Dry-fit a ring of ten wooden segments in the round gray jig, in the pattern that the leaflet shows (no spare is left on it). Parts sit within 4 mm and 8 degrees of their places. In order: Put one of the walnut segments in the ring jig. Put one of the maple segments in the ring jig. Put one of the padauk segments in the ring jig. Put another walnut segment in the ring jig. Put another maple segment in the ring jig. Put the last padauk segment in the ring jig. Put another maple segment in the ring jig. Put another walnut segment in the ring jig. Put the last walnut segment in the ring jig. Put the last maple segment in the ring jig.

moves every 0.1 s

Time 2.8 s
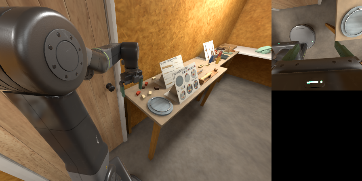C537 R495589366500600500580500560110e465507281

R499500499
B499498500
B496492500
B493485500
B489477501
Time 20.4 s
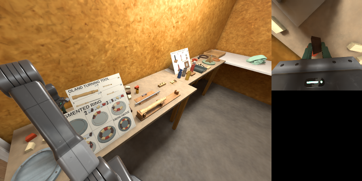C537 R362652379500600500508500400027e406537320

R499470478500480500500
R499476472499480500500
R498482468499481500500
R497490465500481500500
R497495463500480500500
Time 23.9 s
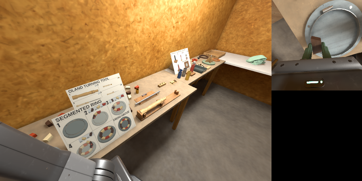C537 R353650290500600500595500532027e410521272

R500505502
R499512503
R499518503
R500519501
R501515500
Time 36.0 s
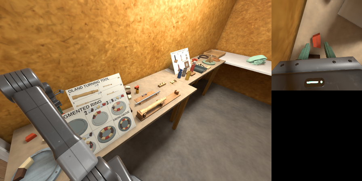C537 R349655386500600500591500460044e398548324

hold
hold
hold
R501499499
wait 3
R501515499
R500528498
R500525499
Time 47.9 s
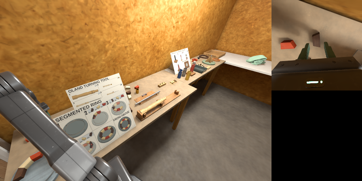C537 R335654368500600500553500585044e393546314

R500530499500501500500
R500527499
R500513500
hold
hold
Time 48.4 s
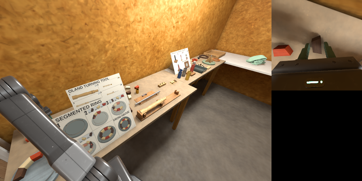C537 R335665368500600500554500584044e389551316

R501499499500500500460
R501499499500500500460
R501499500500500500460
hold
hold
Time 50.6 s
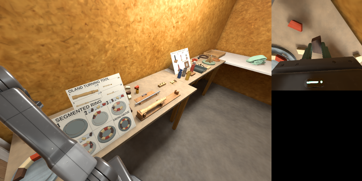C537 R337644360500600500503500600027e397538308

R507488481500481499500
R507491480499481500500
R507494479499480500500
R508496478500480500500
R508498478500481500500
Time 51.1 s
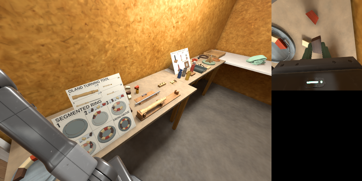C537 R340640349500600500467500594027e401532301

R508498478500481500500
R508499478500480500500
R507499478500480500500
R508499478500481500500
R508499478500481500500
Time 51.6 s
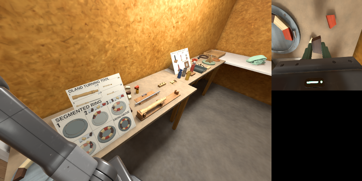C537 R344640337500600500435500576027e405527295

R508499478500481500500
R507499479499480500500
R507499479499480501500
R508499478500481500500
R508499477500481500500
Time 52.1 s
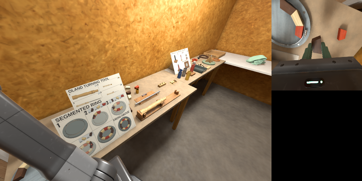C537 R347640325500600500412500548027e408523289

R508499478500480500500
R508499478500480500500
R508499478500481500500
R507499478500481500500
R508499479499480500500
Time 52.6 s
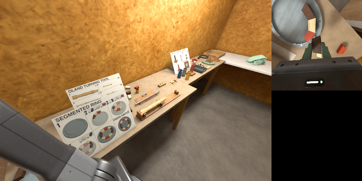C537 R350640313500600500401500512027e412520283

R508499479499480500500
R508499478500481501500
R508499478500481500500
R508499478500481500500
R508500479500480500500
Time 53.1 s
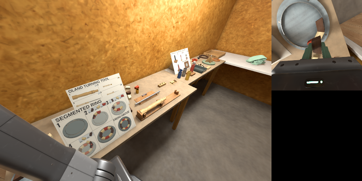C537 R354640302500600500403500476027e416518278

R507500478500480500500
R507501479499481500500
R507503479499481500500
R508505479500480500500
R507506479500480500500
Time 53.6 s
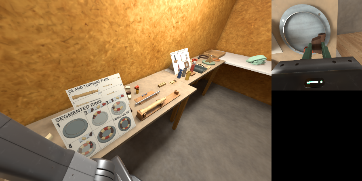C537 R357642290500600500418500442027e418517273

R507508481500481501500
R507510482500481501500
R506512485499482500500
R504513489499484500500
R502511494500488500500
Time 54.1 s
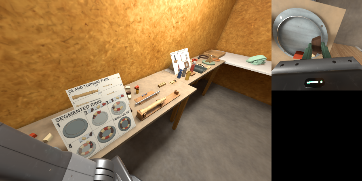C537 R359649282500600500441500419027e416518269

R502508498500492500500
R502504500500496500500
hold
hold
R500505501
R500512501
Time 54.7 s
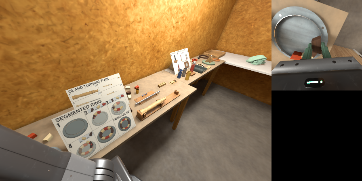C537 R359651282500600500446500416027e414519268

R501517501
R501519500
R500515500500502501500
R499509500500503500500
R499503500500502500500
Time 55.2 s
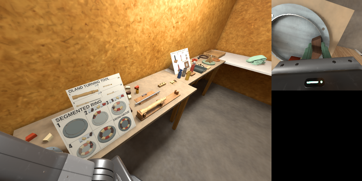C537 R359659282500600500444500417027e407523268

R499502500500502500500
hold
hold
R501500500
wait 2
R501500500500500500517
hold
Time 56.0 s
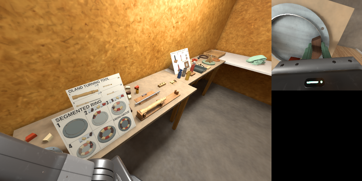C537 R358660282500600500442500418027e406523268

hold
hold
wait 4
R501488500
R501477500500502500500
R501477501500509500500
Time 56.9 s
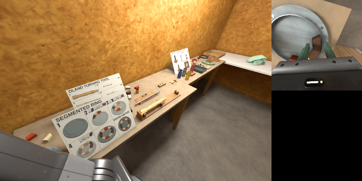C537 R358655282500600500441500419044e410521268

R501485502500516500500
R500489503500519500500
R500489504500519500500
R501489505500519500500
R501490506500519500500
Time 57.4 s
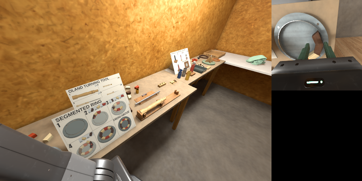C537 R358649283500600500420500439044e415518269

R500491507500519500500
R500491508500519500500
R500491509500519500500
R500492509500519500500
R500493509500519500500
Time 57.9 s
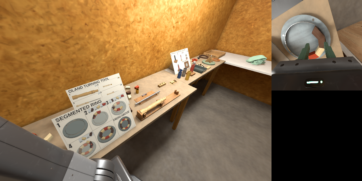C537 R358644288500600500403500475044e418517271

R500494510500519501500
R500495510500519500500
R500495510500519500500
R500495511500519500500
R500496512500519500500
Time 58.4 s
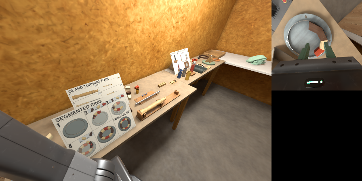C537 R357641293500600500401500511044e419516273

R500497511500519500500
R500498511500520500500
R500498511500520500500
R500498511500519500500
R500498511500519500500
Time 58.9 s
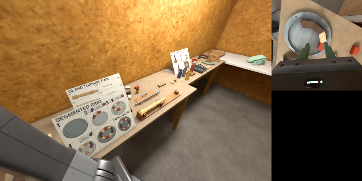C537 R357640299500600500411500546044e419516276

R500499512500519500500
R500500512500519500500
R500500512500519500500
R500499511501519500500
R500499511501519500500
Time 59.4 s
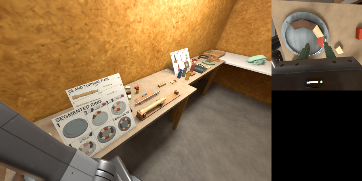C537 R356640305500600500433500574044e417517278

R500499511500519500500
R499499512500519501500
R499499511500519501500
R500500511500519500500
R501500511500519500500
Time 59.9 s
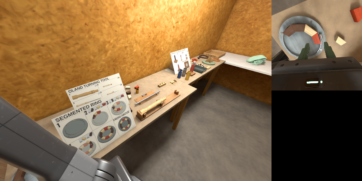C537 R356640311500600500464500593044e416518281

R500500511500519500500
R500499512500519500500
R500499512500519500500
R500499511500519500500
R500499511500519500500
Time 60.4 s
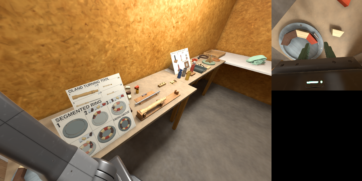C537 R355640317500600500499500600044e415519284

R500499511500519500500
R500500511500519500500
R500500511500519500500
R500500511500519500500
R500500511500519500500
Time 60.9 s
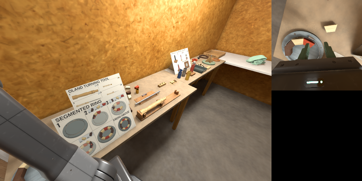C537 R355640323500600500534500594044e414520287

R500501511500520500500
R500501511500520500500
R500502511501519501500
R500502511501519501500
R500503510500519500500
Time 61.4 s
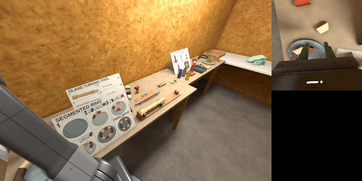C537 R354642329500600500566500575044e412522290

R500503510500519500500
R500504510500519500500
R501504510500519500500
R501505509500519500500
R500506509500519500500
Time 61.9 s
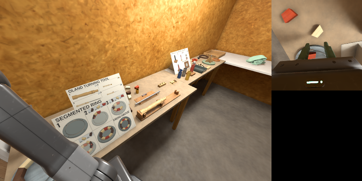C537 R354644334500600500586500550044e410524294

R500506508500519500500
R500507508500519501500
R500508507500519501500
R500508507500519500500
R501508506500519500500
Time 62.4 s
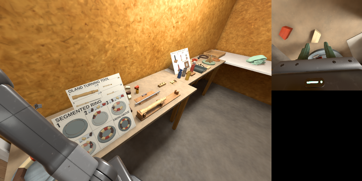C537 R354649339500600500599500513044e407527297

R501509505500519500500
R501510504500519500500
R500509503501517500500
R501508501501515500500
R501506500500512500500
